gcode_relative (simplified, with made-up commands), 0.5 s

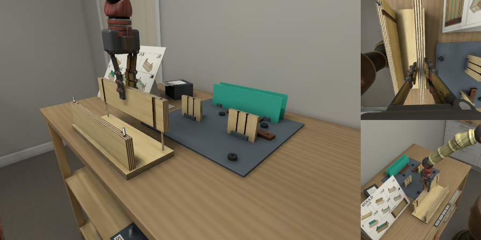R 558 158 152, -1 3 -100, 100 5 -1, 18. Base. Camera 284 -418 325, 59 70 -40, 76 -65 -1

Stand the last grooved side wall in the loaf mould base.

G91 G1 X1.9 Y0.1 Z-58.6 A-0.2 B-0.2 C-0.1 S0.5
